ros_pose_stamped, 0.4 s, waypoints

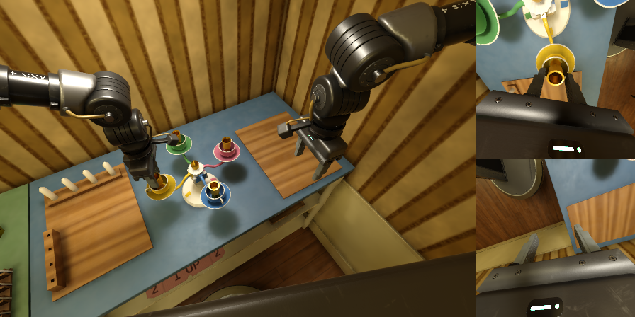R 410 -234 1080, 0 0 -100, 97 24 0, 70. L 502 176 974, 0 0 -100, -100 1 0, 39. Base. Camera 123 -11 1530, 59 -9 -80, -16 -99 0
right_pose: {position: {x: 0.4100, y: -0.2344, z: 1.0803}, orientation: {x: 0.618, y: 0.786, z: 0.001, w: 0.001}}
right_gripper: {position: 0.0698}
left_pose: {position: {x: 0.5016, y: 0.1760, z: 0.9741}, orientation: {x: 0.704, y: -0.711, z: 0.001, w: 0.000}}
left_gripper: {position: 0.0390}
base: {forward: 0.0000, left: 0.0000, turn_left: 0.000}

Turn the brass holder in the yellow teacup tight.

right_pose: {position: {x: 0.4102, y: -0.2346, z: 1.0802}, orientation: {x: 0.618, y: 0.786, z: 0.001, w: 0.001}}
left_pose: {position: {x: 0.5020, y: 0.1755, z: 0.9731}, orientation: {x: 0.942, y: -0.334, z: 0.001, w: 0.000}}
